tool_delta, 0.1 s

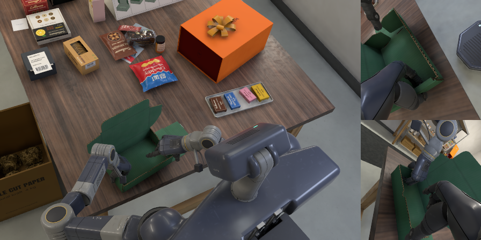R 71 1384 782, -20 97 16, -98 -20 -2, 70, tips 15 -11 123, 15 104 124, 6 43 74, -10 41 65, -22 40 58. L -101 1478 727, -28 95 -17, -74 -32 -59, 4, tips 14 -35 123, 18 -54 123, 5 -55 123, -10 -43 56, -22 -42 51. Base. Camera 1496, 8 82 57, 100 -10 0

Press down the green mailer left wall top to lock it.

R522506499501500509501t500499500i500502500m500500499r500499501l501500501 L500500505499500499496t506465482i501516492m500514492r500500500l500500500 B500500500
